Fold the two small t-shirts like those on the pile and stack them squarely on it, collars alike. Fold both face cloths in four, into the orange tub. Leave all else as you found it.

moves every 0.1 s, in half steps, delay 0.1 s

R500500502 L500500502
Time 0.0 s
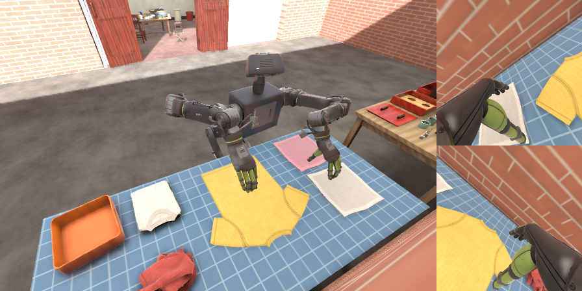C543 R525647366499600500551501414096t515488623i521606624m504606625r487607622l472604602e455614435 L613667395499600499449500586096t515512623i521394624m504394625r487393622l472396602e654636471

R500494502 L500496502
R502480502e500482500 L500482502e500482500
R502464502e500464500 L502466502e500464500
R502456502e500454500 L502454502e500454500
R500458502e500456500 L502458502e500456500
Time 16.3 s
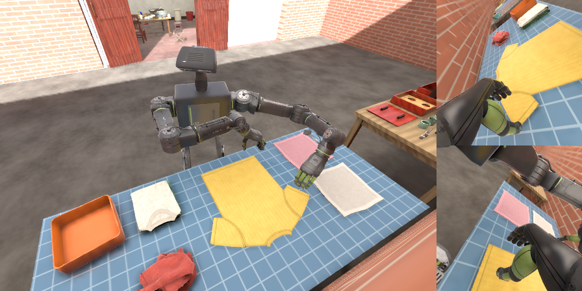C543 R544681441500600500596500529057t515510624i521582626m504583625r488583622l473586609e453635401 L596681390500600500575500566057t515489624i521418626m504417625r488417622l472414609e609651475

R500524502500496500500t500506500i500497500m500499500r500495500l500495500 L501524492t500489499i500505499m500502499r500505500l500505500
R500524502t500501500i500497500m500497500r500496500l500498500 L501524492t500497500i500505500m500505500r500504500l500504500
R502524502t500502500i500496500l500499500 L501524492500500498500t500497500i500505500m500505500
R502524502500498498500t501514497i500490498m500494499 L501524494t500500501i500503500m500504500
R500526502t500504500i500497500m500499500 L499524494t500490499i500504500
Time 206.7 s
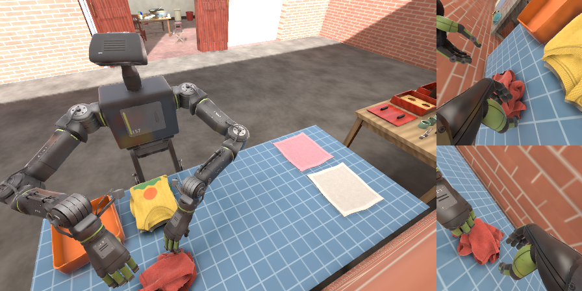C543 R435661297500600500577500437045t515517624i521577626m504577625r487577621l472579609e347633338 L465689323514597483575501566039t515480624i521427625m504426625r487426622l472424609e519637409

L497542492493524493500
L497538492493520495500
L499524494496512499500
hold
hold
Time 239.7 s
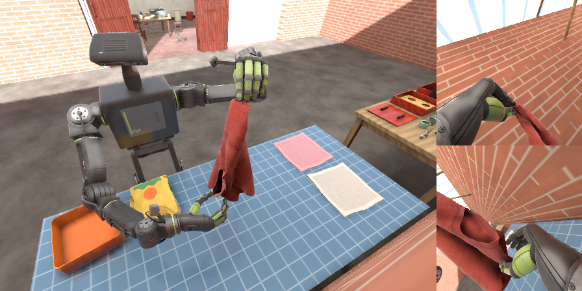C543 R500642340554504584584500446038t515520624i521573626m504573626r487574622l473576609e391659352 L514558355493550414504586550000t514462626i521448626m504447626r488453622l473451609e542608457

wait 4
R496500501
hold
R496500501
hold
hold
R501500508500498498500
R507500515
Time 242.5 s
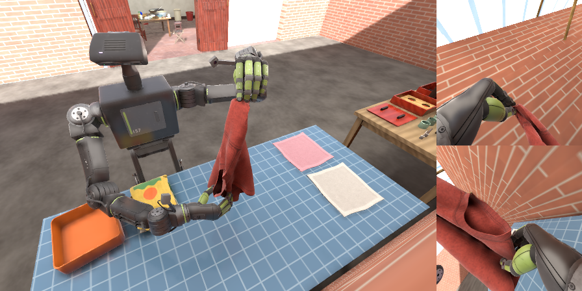C543 R505642348554503584584500446020t515528624i521563626m504562626r487565622l472567609e393660353 L514558355493550414504586550000t514462626i521448626m504447626r488453622l473451609e543608457

Rt500504500i500494500m500494500r500495500l500495500
Rt499504500i500494499m500494499r500495500l500495500
Rt499504500i500493499m500494499r500495500l500495500
Rt500505500i500494500m500494500r500495500l500495500
Rt500505500m500495500r500495500l500495500
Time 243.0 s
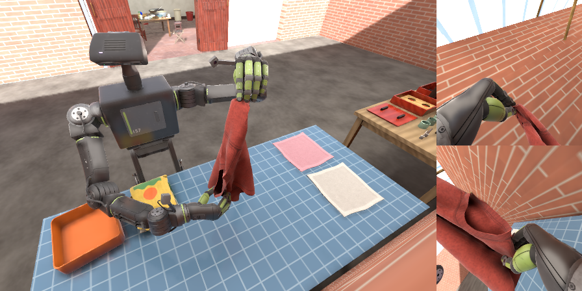C543 R505642348554503584584500446005t515533624i521553625m504553625r487557622l472559609e393660353 L514558355493550414504586550000t514462626i521448626m504447626r488453622l473451609e543608457

Rt500505500i500495499m500495500r500495500l500494500
Rt500505500i500495499m500496500r500494500l500494500
Rt500507500r500494500l501494500
Rt500505499i500497499m500498499r500495500
Rt501517495i499492497m501494497
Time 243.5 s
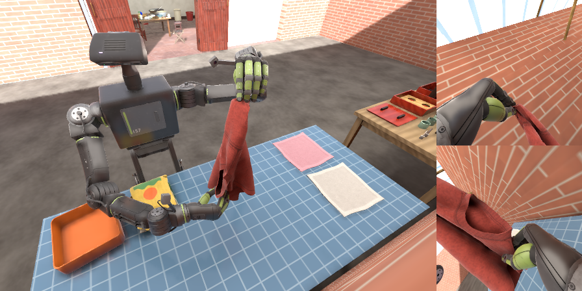C543 R505642348554503584584500446000t515536626i521549625m504549627r487549622l472551610e393660353 L514558355493550414504586550000t514462626i521448626m504447626r488453622l473451609e543608457

Rt503528488i498486494m501491495
Rt504536483i497482491m501489494
hold
Ri497482491
hold
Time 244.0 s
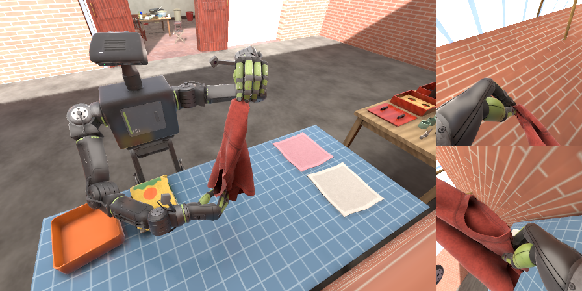C543 R505642348554503584584500446000t515538625i522550625m505547626r487547622l473549609e393660353 L514558355493550414504586550000t514462626i521448626m504447626r488453622l473451609e543608457

hold
hold
hold
hold
hold
hold
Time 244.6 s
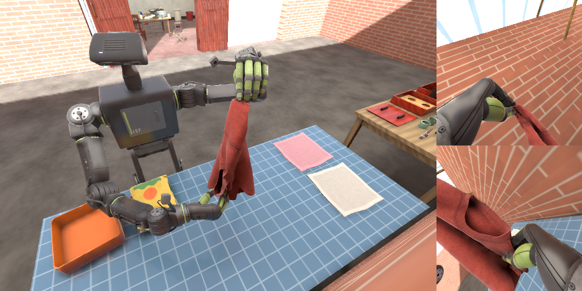C543 R505642348554503584584500446000t515538625i522550625m505548626r487547622l473549609e393660353 L514558355493550414504586550000t514462626i521448626m504447626r488453622l473451609e543608457

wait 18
R487492496492500501500 L510502511
R476482490485502505500 L523504518502500500500
R469474487483504507500 L530506523504500499500
R470472489483504507500 L532508523
R467472487481504505500 L534510523504500499500
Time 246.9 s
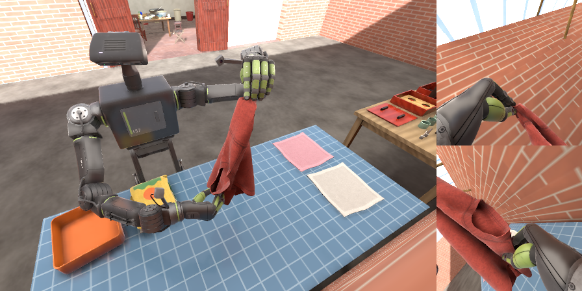C543 R500638345555515582583497445000t515538625i522550625m505548626r487547622l473549609e387656348 L521559359493552415504586552000t514462626i521448626m504447626r488453622l473451609e543610463

R467472487479504506500 L534510523504500499500
R469470487479504508500 L534512523504500499500
R470466489477506508500 L534516523506500499500
R470464491477506508500 L535518525506500499500
R472462490477508508500 L535518525506500499500
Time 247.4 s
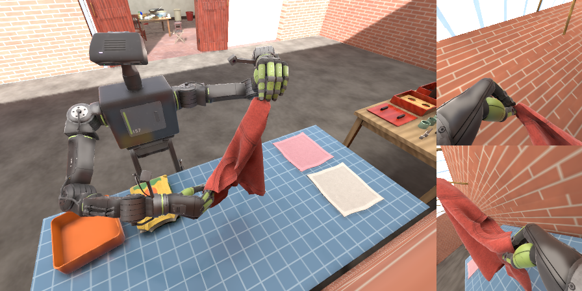C543 R492630341557535574581491442000t515539625i522550626m505547626r487547622l473549609e379647342 L531563365493556417505583556000t514462626i521448626m504447626r488453622l473451609e543612469

R476462492475508508500 L536522524508500501500
R481460495475508508500 L538526524511500502500
R486458498475510508500e485448482 L540532524513502504500
R490458502475510508500e487444484 L541536526513504504500e496502525
R492456503473512509500 L543542525513506506500
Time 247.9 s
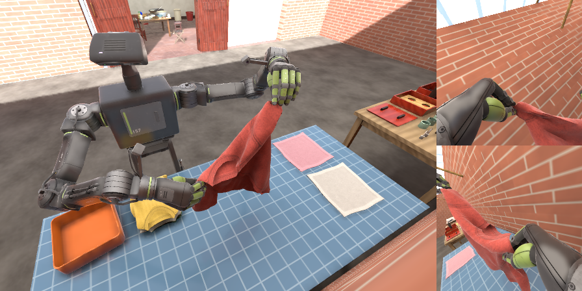C543 R488620339559556558577483438000t515539625i522550626m505547626r487547622l473549609e374634337 L542571372491564423504577563000t514462626i521448626m504447626r488453622l473451609e542614476

R495454505473514509500 L541544526513506508500
R497452505473514507500 L536548522516506512500
R497450507473514507500 L532550519516506512500
R497448507473516507500 L525550514516506512500
R497448507475518506500 L518546511514506512500
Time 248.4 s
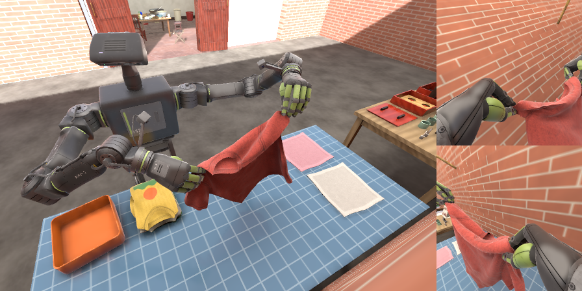C543 R488607339561572533569471434000t515539625i522550626m505547626r487547622l473549609e375619335 L552584377480572433501568573000t514462626i521448626m504447626r488453622l473451609e541615479

R497450507475516506500 L509544507514506512500
R497452507475516508500 L502542502514506512500
R497454509475518508500 L500540498512506512500
R499454508475518508500 L498540498512506512500
R499456508475516508500 L496540499510506512500
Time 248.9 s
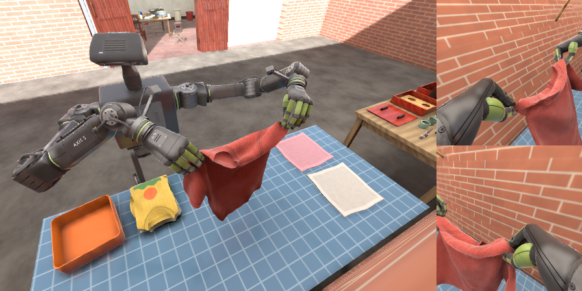C543 R488594340559581505561460431000t515539625i522550626m505547626r487547622l473549609e380604337 L553596378467576444498559581000t514462626i521448626m504448626r488453622l473451609e541617479

R499460506477516510500 L496538499510506512500
R503464508477516510500 L496536499511504514500
R508466511479518510500 L493536497509504515500
R511466514479516510500e531444527 L493536495508506513500
R512468514481516509500 L491532495508506513500
